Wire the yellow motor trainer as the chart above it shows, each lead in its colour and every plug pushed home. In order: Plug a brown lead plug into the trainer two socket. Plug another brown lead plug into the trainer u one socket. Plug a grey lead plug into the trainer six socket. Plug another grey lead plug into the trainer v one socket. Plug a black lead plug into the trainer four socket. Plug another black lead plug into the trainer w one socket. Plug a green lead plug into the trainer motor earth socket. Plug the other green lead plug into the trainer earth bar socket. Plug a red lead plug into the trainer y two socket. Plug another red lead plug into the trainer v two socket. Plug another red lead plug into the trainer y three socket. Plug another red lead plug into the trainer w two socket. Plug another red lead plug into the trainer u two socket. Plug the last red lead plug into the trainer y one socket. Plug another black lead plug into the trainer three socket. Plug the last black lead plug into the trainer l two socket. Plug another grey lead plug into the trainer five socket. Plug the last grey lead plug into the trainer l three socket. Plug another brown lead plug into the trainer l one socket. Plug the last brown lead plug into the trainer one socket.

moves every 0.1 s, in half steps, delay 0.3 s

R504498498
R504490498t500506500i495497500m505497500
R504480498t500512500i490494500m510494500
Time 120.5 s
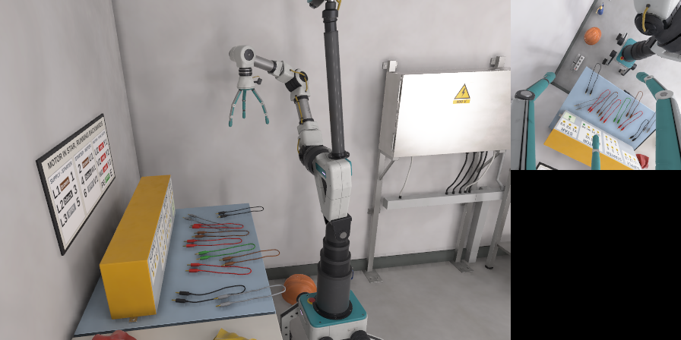C521 R487588642500600500520500402175t500404700i583548700m417548700e550551695

R502468496t500511500i490494500m510494500
R502464496t500511500i491495500m509495500
R502470496t500511500i490495500m510495500
R504480498t500511500i491495500m509495500
Rt500511500i491495500m509495500
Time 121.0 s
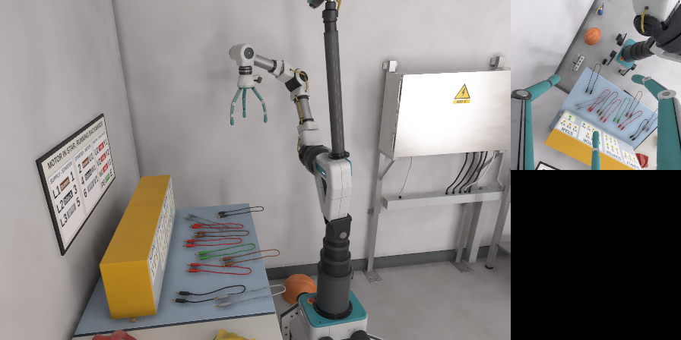C521 R487585642500600500520500402156t500416700i573542700m427542700e550550694

Rt500511500i491494500m509494500
Rt500511500i491494500m509494500
Rt500511500i490494500m510494500
Rt500511500i490495500m510495500
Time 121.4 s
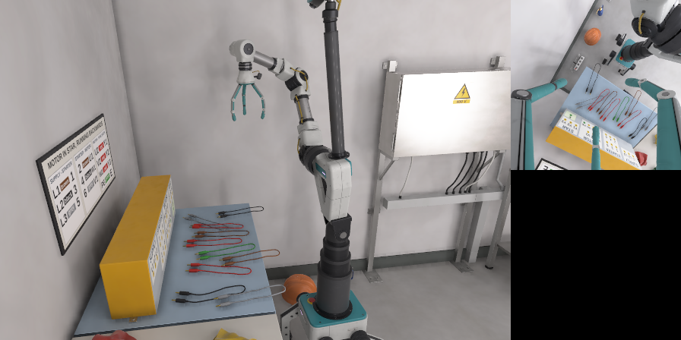C521 R487582642500600500520500402128t500430700i561536700m439536700e550549692

Rt500511500i490495500m510495500
R504496496t500512500i490494500m510494500
Rt500512500i490494500m510494500
Rt500512500i490494500m510494500
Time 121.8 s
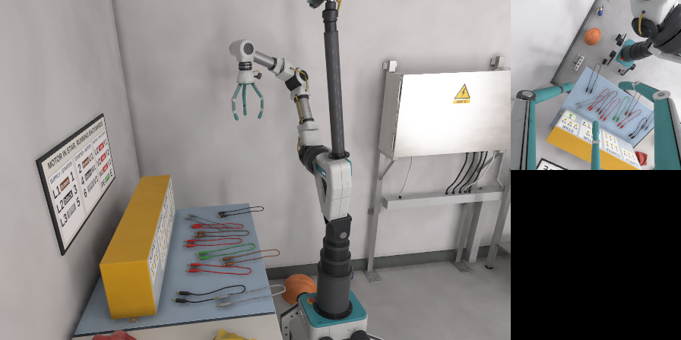C521 R487582642500600500520500402098t500446700i548528700m452528700e550549692

R504496496t500512500i489494500m511494500
Rt500513500i489494500m511494500
Rt500513500i489494500m511494500
Rt500506500i489494500m511494500
